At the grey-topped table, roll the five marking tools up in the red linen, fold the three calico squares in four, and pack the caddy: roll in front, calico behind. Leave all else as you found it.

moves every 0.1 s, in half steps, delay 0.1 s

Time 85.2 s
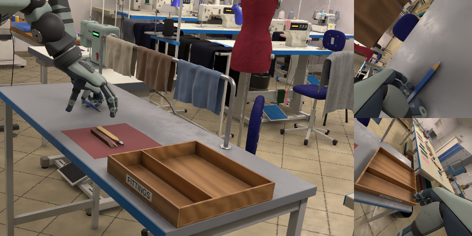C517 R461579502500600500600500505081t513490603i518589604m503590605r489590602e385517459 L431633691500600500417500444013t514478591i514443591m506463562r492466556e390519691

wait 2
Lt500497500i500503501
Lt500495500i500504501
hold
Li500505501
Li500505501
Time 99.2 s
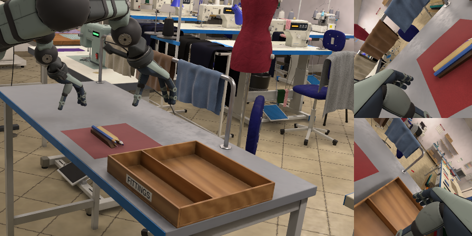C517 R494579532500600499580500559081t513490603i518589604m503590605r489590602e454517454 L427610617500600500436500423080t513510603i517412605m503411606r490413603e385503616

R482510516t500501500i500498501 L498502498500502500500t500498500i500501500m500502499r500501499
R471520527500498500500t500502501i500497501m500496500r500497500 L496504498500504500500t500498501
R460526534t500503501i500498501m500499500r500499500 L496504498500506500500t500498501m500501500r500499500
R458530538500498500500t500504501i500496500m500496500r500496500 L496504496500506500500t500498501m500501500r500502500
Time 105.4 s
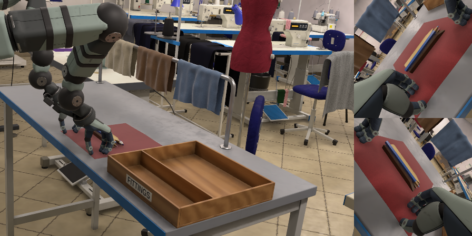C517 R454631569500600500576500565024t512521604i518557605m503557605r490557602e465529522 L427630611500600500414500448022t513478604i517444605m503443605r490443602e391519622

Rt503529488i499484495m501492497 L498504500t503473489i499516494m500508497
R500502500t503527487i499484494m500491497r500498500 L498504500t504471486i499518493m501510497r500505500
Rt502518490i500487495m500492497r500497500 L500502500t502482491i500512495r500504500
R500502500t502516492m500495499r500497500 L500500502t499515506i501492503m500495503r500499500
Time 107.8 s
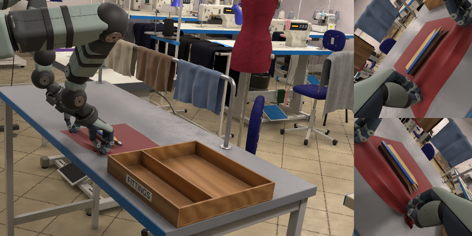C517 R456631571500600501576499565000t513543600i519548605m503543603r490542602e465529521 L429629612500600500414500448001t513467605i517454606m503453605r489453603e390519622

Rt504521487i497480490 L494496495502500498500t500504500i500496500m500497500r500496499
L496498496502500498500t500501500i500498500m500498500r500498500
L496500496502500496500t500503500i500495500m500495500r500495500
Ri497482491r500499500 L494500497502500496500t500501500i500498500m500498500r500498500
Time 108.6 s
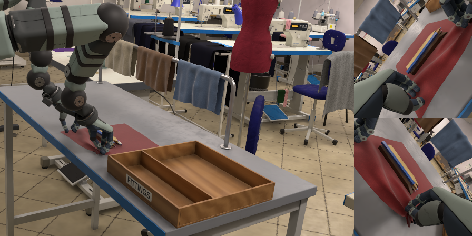C517 R456631571500600501576500566000t513546599i519546605m502543603r490541602e465529522 L427629611504600502414505448013t513474604i518448605m503448605r489447602e392520620

hold
L498502500
Lt500505501i500498500r500498500
hold
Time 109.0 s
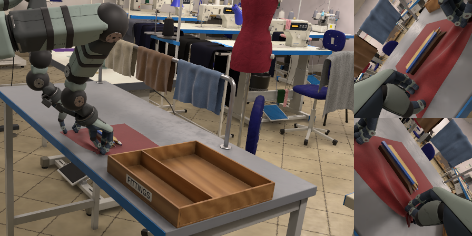C517 R456631571500600501576499566000t512546599i519546605m502543603r490540602e465529522 L427629611504600503414505448024t513478604i518441605m503441605r489441602e392520620

hold
Lt500505501
L496504498
L496506498
Lt500505500
hold
Lt500506501
Lt500506501
hold
L496506500t500506501
hold
Lt500506501
Lt500507501
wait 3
L496506498498500502500
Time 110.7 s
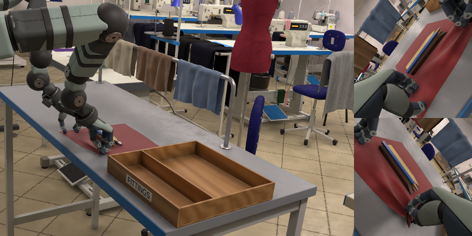C517 R456631571500600501576499566000t512546599i519546605m502543603r490540602e465530522 L428629611504600503415505448026t513480604i518441605m503441605r489441602e392520620

L496506498498500504500t500507502
hold
L496506498498500502500
L494508497
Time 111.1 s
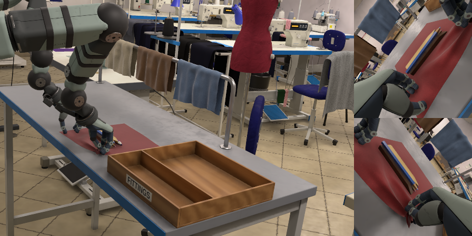C517 R456631571500600501576499566000t512546599i519546605m502543603r490540602e465530522 L428629611503600502415503448026t512480605i518441605m503441605r489441602e391519621

hold
hold
L494506497t501507500
hold
hold
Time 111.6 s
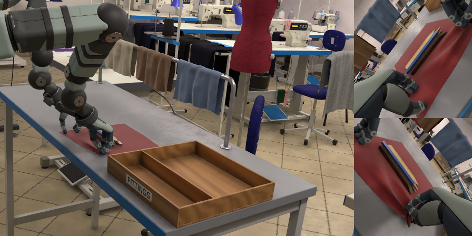C517 R456631571500600501576499566000t512546599i519546605m502543603r490540602e465530522 L428629611502600501415502448027t513481605i518441605m503441605r489441602e391519621

hold
Lt500504500
hold
Lt500503500
L496506500t500498500i500501500m500502500r500501500
L498506500t500495499i500504499r500505500
Lt501488498i500507498m500503499r500506500
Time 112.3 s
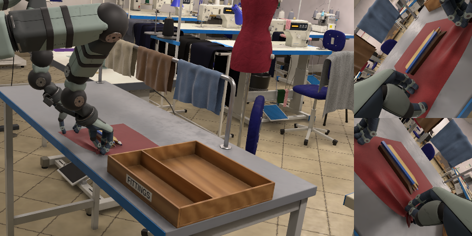C517 R456631571500600501576499566000t512546599i519546605m502543603r490540602e465530522 L428630611502600501415502448027t513482604i518442605m503442605r489442602e391519621

L500506502t501482496i500510498m500504499
L500506502m500504499r500504500
L500506500t501490497i500506499m500504499r500503500
L500504500t500494499i500504499m500504500r500504500
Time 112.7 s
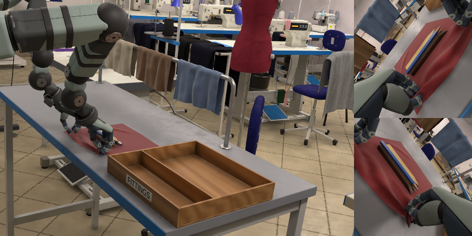C517 R456631571500600501575500566000t512546599i519546605m502543603r490540602e465529522 L428630611503600501415503448003t514465601i518452603m503447603r489448602e391520621

Rm502493497 L500506500t500496499i500504499r500504500
Lm500503500
L498506500t500495498i499504499m500502500r500503500
L500506500
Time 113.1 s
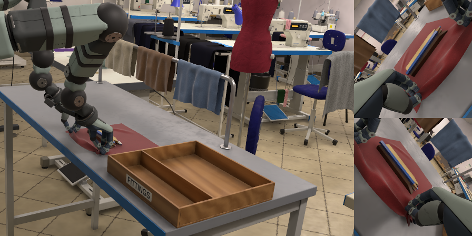C517 R456631571500600501576500566000t513547599i519546605m503543604r490540602e465530522 L429630611503600501415503448000t513465601i517453603m503451603r489452602e391520621

Lm500502500r500502500
Lt501496499m500501501
Lt501497500i500503500r500501500
Lt500499500i500502500r500501500
Lt500501501i500501500m500499501r500501500
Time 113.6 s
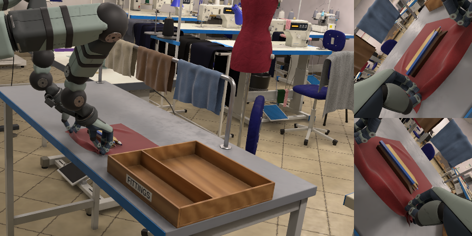C517 R456631571500600501576500566000t513547599i519546605m503543604r490540602e465530521 L429630611503600501415503448000t513465602i517454604m504453603r489454602e391520621

Lt500502501i500500501r500502500
Ri497481491 L496508500t500504502i500499501
Lt500504502m500498502
Li501498501
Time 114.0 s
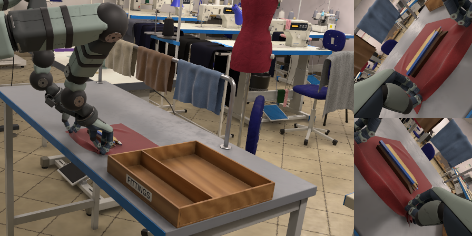C517 R456631571500600501576499566000t514546599i520546605m503543604r490540602e465530522 L429630612503600501415503448000t513466602i517455604m504452604r489456602e391520621

hold
Lt500504501r500501500
Li500498501
hold
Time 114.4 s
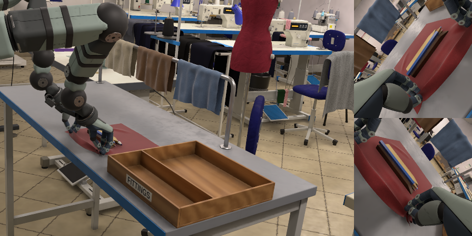C517 R456631571500600501576499566000t514546599i520546605m504543604r490540602e465530522 L429630612503600501415503448000t513467603i518455604m504453604r489456602e391520621

Lt500504501
hold
Li500497501r500498500
Lt500504502m500499501r500495500
Lm500498501r500497500
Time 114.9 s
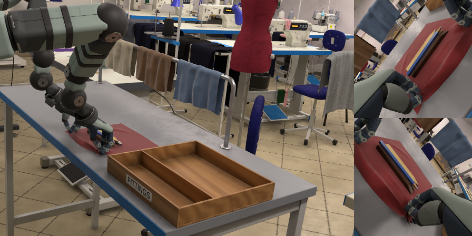C517 R456631571500600501576499566000t514546599i520546605m504543604r490540602e465530522 L429630612503600501415503448001t513467603i517455604m504453604r489455602e391520621

Lt500498500i500501500m500500501r500501500
Lt501491497i500505499m500502500r500503500
Lt501488496i500507498m500503499r500503500
Lm500503499r500502500
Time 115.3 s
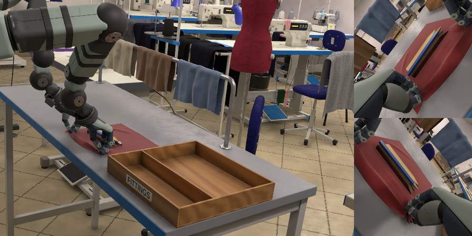C517 R456631571500600501576499566000t514546599i520546605m504543604r490540602e465530522 L429630612503600501415503448000t513466603i518455604m504454604r489456602e391520622

Lt501488495i499507497r500502500
Lt501488495m500502500
hold
Lr500501500
hold
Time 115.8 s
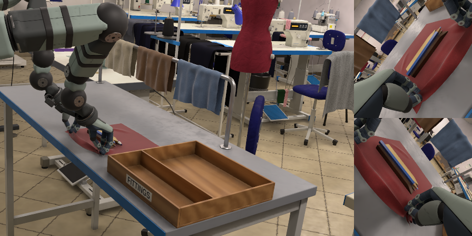C517 R456631571500600501576499566000t514546599i520546605m504543604r490540602e465530522 L429630611503600501415503448000t513466603i517455604m504456604r489458602e391520622

Li500508497
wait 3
R500498500t503516490i497483492 L498506500
R500494500t502513493i497485493m500494497 L498504502
R500490502t502510495i497486494m500495498 L500498502
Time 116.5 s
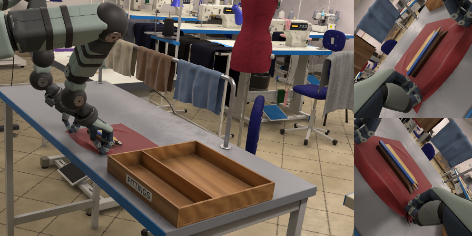C517 R456631571500600501576500566000t513546599i518546605m503543604r490540602e465529521 L429630612503600501415503448000t513466603i517455604m504456604r489458602e391520622

R500486502t502509495i499486494 L500494502
R502486502t503508496i500486494m502496498r500499500 L500488500
R500486502t503507497i499487495 L500486500t502488495
R500486502t502506497i497488495m501496498 L500486500
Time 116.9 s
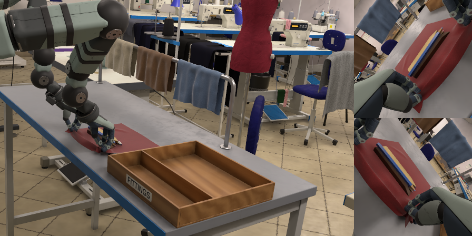C517 R457628572500600501576500566000t513546600i519547606m503543605r490540602e465527521 L429628612502600501415502448000t513465603i517455604m504456604r489458602e390518621

R500486502 L502486502
R500488500t502505497i498488495 L502488502m500501499
R500492500t502505498m501496498 L500492500
R500496500
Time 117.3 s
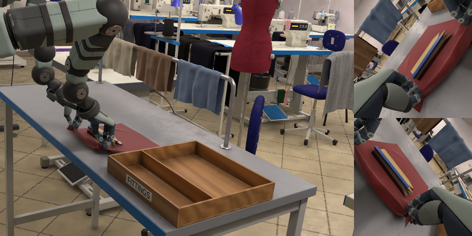C517 R457626572500600501575500566000t512546600i518547606m502543605r490540602e465525520 L430626613502600501415502448000t513465603i517455604m504456603r489458602e389516621

hold
R498498500t502504498
hold
hold
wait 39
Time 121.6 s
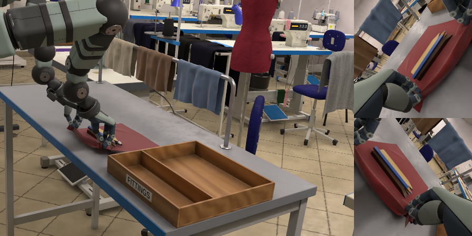C517 R457626572500600501576500566000t512546600i518547606m502543605r490540602e465525520 L430626612502600501415502448000t513465603i517455604m504456603r489458602e389516621

hold
hold
hold
hold
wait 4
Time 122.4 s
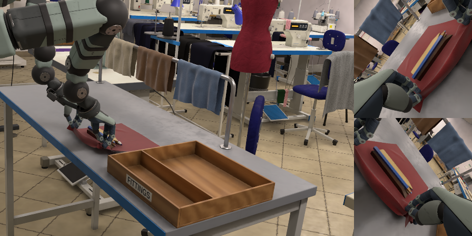C517 R457626572500600501576500566000t512546600i518547606m502543605r490540602e465525520 L430626612502600501415502448000t513465603i517455604m504456603r489458602e389516621

hold
hold
hold
R500496500498500502500 L502494500500500502500
R504492502496500504500 L504490502497500506500
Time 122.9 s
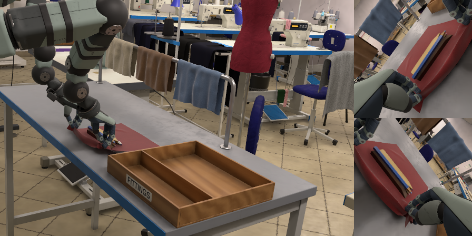C517 R457626572500600500575500566000t512546600i518547606m502543605r490540602e465525520 L430626612502600501415502448000t513465603i517455604m504456603r489458602e389515621

R507486507495500506500 L507484507495500508500
R509484509493500507500 L511480509495502510500
R511484511491500507500 L513480511495502512500
R515484511491500507500 L515482511493500513500
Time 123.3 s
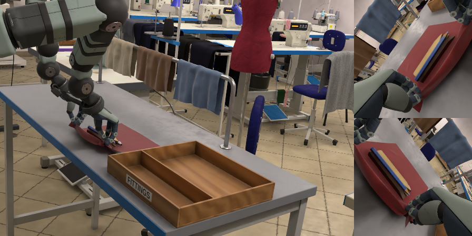C517 R459623573495600496575506565000t512546600i518547606m502543605r490540602e464522519 L432622614496600497414495449000t513465603i517455604m504456603r489458602e386512622

R517486514491500509500 L517486512493500513500
R517490514491500513500 L519488514493500513500
R519492514491500513500 L519490514493500513500
R519494514491500511500 L519494514493500513500
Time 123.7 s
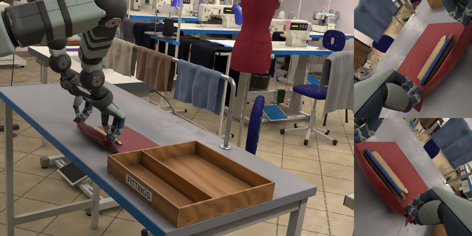C517 R463621576487599489575517564000t512546600i518547606m502543605r490539602e464520519 L436620617485599492415483449000t513465603i517455604m504456603r489458602e385510623

R519496514491500511500 L521498514493500513500
R519500514491500511500 L521502516493500513500
R519502514489500511500 L519504516491500513500
R517504514489500513500 L517506514491500513500
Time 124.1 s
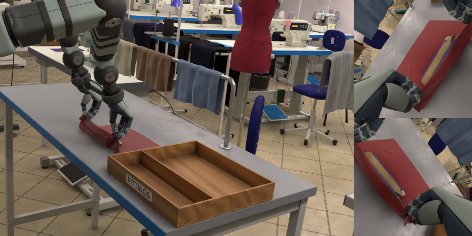C517 R467621579479596482573528563000t512546600i518547606m502543605r490539602e463521521 L440619620475596486418472451000t513465603i517455604m504456603r489458602e387513622

R517506514489500513500 L517508514493500513500
R517508514491500513500 L517508512493500513500
R513508511491500511500 L515508510493500511500
R511506509493500509500 L513506509493500509500
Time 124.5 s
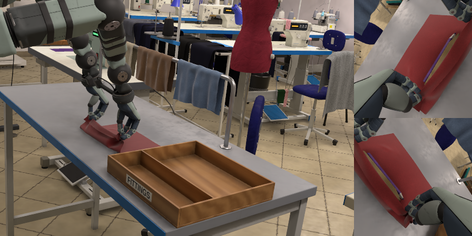C517 R471623582470592474569540560000t512546600i518547606m502543605r490539602e462525526 L444621623466592480421460453000t513465603i517455604m504456603r489458602e390518621

R507504507495500506500 L507504507495500508500
R506502503496500504500 L504504504497500506500
R502500500498500502500
hold
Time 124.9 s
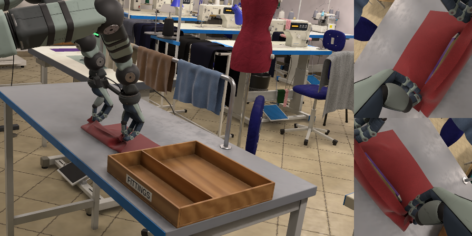C517 R473624584466589470567545558000t512546600i518547606m502543605r490539602e461526529 L446622624461589477423455454000t513465603i517455604m504456603r489458602e392520620

hold
R500500502498500502500 L502500500498500502500
R504502504498500504500 L506500503498500504500
R508504505495500506500 L507504507495500506500
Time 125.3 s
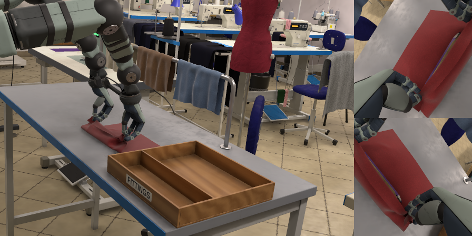C517 R473624584465588469567547558000t512546600i518547606m502543605r490539602e461527530 L446622624460589476424454455000t513465603i517455604m504456603r489458602e393522620

R511504507493500507500 L509506509495498508500
R511506509493500507500 L511506509495498510500
R509506507493500507500 L509506507495500510500
R508508505493500507500 L509508507495500510500
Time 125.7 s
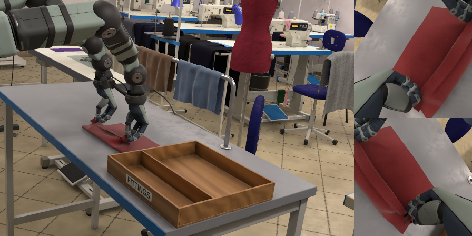C517 R476625586460585465564553556000t512546600i518547606m502543605r490539602e458531535 L449624626455585473427447456000t513465603i517455604m504456603r489458602e396527618

R507510507495500508500 L509510507495500508500
R508512505493500507500 L508512505495500508500
R506510505493500507500 L506512505495500508500
R504510502495500506500 L504510504495500506500
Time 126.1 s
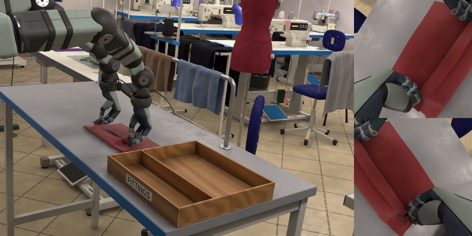C517 R478628587456581461561559553000t512546600i518547606m502543605r490539602e455537541 L451626628450581470431441458000t513465603i517455604m504456603r489458602e399535614

R502506502498500504500 L500506502498500504500
L498502500
R496500498
hold
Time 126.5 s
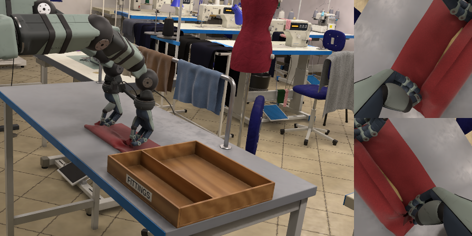C517 R479629588454579460559562552000t512546600i518547606m502543605r490539602e453539543 L452627628448579468433439459000t513465603i517455604m504456603r489458602e400537613

hold
hold
hold
R496498496 L496498498
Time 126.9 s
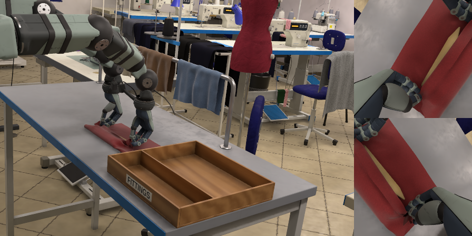C517 R479629588454579460559562552000t512546600i518547606m502543605r490539602e453539543 L452627628448579468432439459000t513465603i517455604m504456603r489458602e400537613

hold
R498498496
L496498498
hold
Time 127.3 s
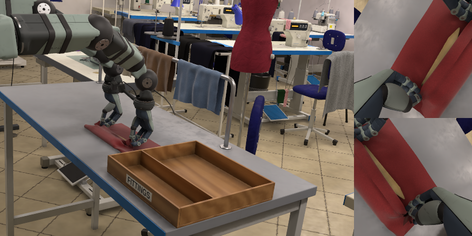C517 R479629588454579460559561552000t512546600i518547606m502543605r490539602e454539543 L452627628448579469432439459000t513465603i517455604m504456603r489458602e400537613

hold
R496496498502500498500i499488496 L496496498t502489496
R496496498502500496500t501499500i499491497m501498499r500502500 L498496500500500496500t502490496i500508497m500501500
R498494498505500494500t500489503i499499499m501504500r499508500 L498494500503500494500t501494498i500505498m500499500r500498500
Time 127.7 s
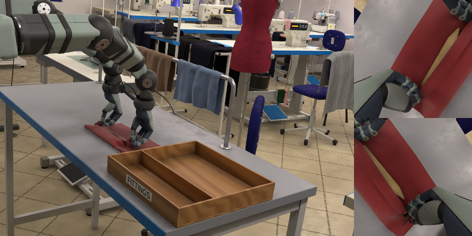C517 R479629588454580460560561552000t513546600i519547606m503543605r490540602e454538542 L452627628448579469432439459000t513465603i517455605m504456603r489458602e400536614

R498492500505500492500t500487504i499499499m501503500r500507500 L498492500505500492500t500501500i499500500m500497501r500495500
R500492498507500493500t500482505i499503500m501507501r500508500 L498492500505500492500t500509502i499493501m500492502r500492500
R498494498507500493500t499481506i499501499r500503500 L498494500505500490500t500507502i500496501m500495502
R500492500507500493500t499479504i499503500m500509501r500505500 L498492500505500490500t500509502i500493501m500494501r500492500
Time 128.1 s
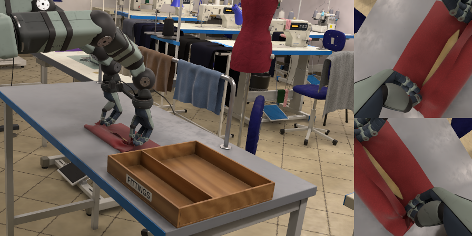C517 R479628588458583464563555555000t513535603i518548606m504547605r490548602e457535539 L452626628452583471429444457004t513468604i517452605m504451605r489453602e398532616

R500492500505500492500t500495501i499501500m500502500r500502500 L498492500505500492500t500503500i500498500m500499500r500497500
R500492500507500493500t500498499i500504500m500503499r500505500 L500492502505500492500t500504500i500496500m500496500r500495500
R500490500507500493500t500503499i500502500m500500499r500502500 L502490500505500490500t500500499i500500499m500499500r500499500
R504486502509500489500t500498500i500505500m500504500r500505500e510494485 L504486502507500487500t500503500i500497500m500496500r500496500
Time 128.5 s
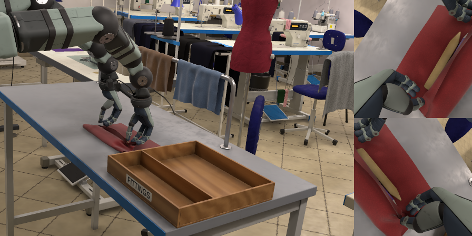C517 R480627588463587468566549557013t513525605i518551605m504552605r490552602e458532536 L452625629458587474426450455014t513474604i517447605m503447605r489447602e396529618

R506484503511500485500t500499500i500502500m500501500r500502500e512492479 L504484504510500485500t500501500i500499500m500499500r500499500
R508482505513500485500t500496500i500505500m500504500r500505500 L506482505512500483500t500505500i500495500m500496500r500496500
R508480505514500483500t500493500i500507500m500506500r500507500 L508478505512500481500t500507500i500494500m500494500r500494500
R508478505514500483500t500494500 L507478507510500481500i500494500
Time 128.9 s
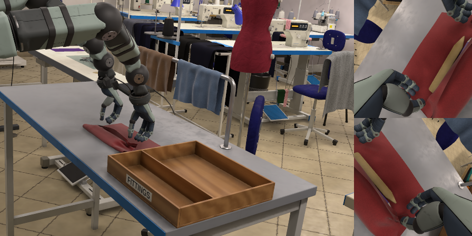C517 R482624590472593476570537561019t513524605i518555605m504555605r490556602e461529530 L454622630468593481420463452020t513477604i517444605m503444605r489444602e394523620

R506478505514500483500 L505478507510500481500
R508478505516500483500m500502500 L506478505512500481500
R506480505513500485500 L506478505512500483500
R504482502511500487500 L504482502510500485500
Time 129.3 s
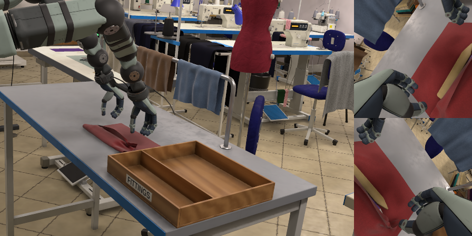C517 R484619591484598486574522564029t512519605i518561605m504560605r490561602e462525526 L457618632481598489416478450030t512482604i517439605m503440605r489439602e391518621

R502486502509500491500 L502488502505500488500
R500492500 L500492502503500494500
hold
R498498500500500498500
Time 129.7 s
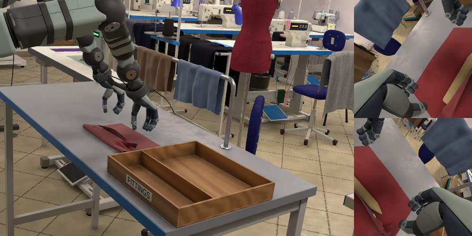C517 R485617592489599491575514565030t512518605i518561605m504561605r490561602e463524524 L458615633488599492415486449030t512482604i517439605m503440605r489439602e390517622

hold
R498498498
Rt500498500i500501500m500501500r500501500
R494498499 L493498509500502498500e495508514
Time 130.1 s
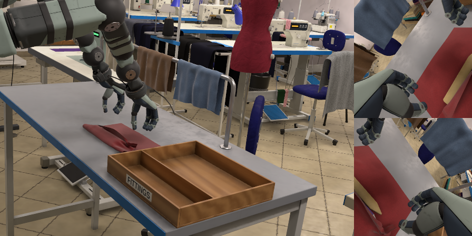C517 R485617592490599491575514565030t512518605i518561605m504561605r490561602e463524524 L458615633488599492415486449030t512482604i517439605m503440605r489439602e390517622

R490498503502502498500 L486498521502504496500e486506521
R483498506502502496500t500496500i500504500m500504500r500504500 L477498532503506494500
R479496506502502496500t500499500i500501500m500501500r500501500 L470496541503508494500
R477496506504502496500t500496500i500504500m500504500r500504500 L469496545503508492500
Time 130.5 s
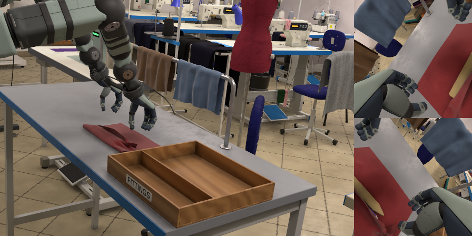C517 R482617593492599492576511564036t512515605i518564605m504564605r489564602e462523525 L454615639491599494413489453030t512482604i517439605m503440605r489439602e385516627

R477498506505502494500t500499500i500501500m500501500r500501500 L469496545505510492500
R477498506505502494500t500496500i500504500m500504500r500504500 L471496545505510492500
R477496506504502496500t500499500i500501500m500501500r500501500 L472496543503510492500
R479498506502502496500t500496500i500504500m500504500r500504500 L474496538503508494500
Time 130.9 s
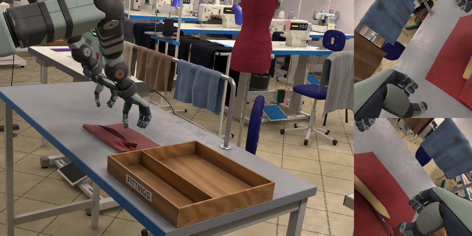C517 R478616595495600496577506563041t512513605i518566605m504566605r489567602e461522526 L448615649496600498409496459030t512482604i517439605m503440605r489439602e377515634

R477498506503502494500t500499500i500501500m500501500r500501500 L479496530502506496500
R477498506505502494500t500496500i500504500m500504500r500504500 L484498525502506496500
R477498506505504494500t501499500i500501500m500501500r500501500 L486498521502504496500
R477502506t501496500i500504500m500504500r500504500 L486498521502502496500
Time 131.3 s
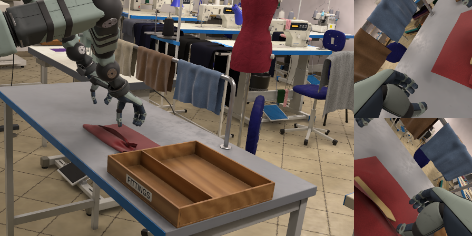C517 R473616597499600499578502562047t512510605i518569605m503569605r489570602e460522529 L444615656499600500407499463030t512482604i517439605m503440605r489439602e373516637

R475504508502502498500t500499500i500501500m500501500r500501500 L486498521500502498500
R473504509502502498500t500495500i500504500m500504500r500504500 L486498525t500499500i500501500
R471506511t500498500i500501500m500501500r500501500 L483498527m500501500r500501500
R469508513500502500500t500495500i500504500m500504500r500504500e490514523 L481498530t501495500i500502500m500502500
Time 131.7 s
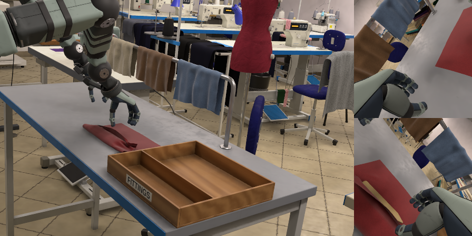C517 R468617599500600500579500561053t513507605i518572605m503572605r489573602e458523533 L441615661500600500407500464029t512482604i517440605m503440605r489439602e370516639

R469510511500504500500t500498500i500502500m500502500r500502500e490518525 L481498534t500499500i500501500m500501500
R467514513500504500500t500495500i500505500m500505500r500505500e485518529 L481498534t500497500i500502500m500501500r500501500
R471522511t500498500i500502500m500502500r500502500e485522529 L483500530t500501500i501500500
R477528508500502500500t500495500i500505500m500505500r500505500e490526521 L488500523i501500500
